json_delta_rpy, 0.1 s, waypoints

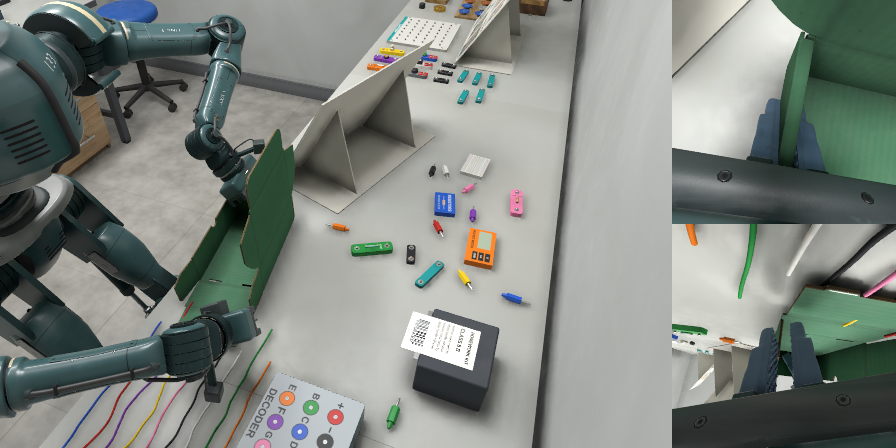R 507 -154 843, 1 74 -67, -91 -27 -32, 13. L 461 155 825, 64 0 -77, 0 -100 0, 9. Base. Camera 780 -634 1558, -16 72 -68, 98 22 0

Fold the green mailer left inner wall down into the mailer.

{"right": {"position": {"x": 3.0, "y": 3.7, "z": -2.7}, "rotation": {"roll": -3.2, "pitch": -10.4, "yaw": 7.0}}, "left": {"position": {"x": 0.1, "y": 13.7, "z": -1.9}, "rotation": {"roll": 0.3, "pitch": -0.2, "yaw": 0.1}, "grip": 0.06}, "base": {"forward": -0.1, "left": 0.0, "turn_left": 0.0}}
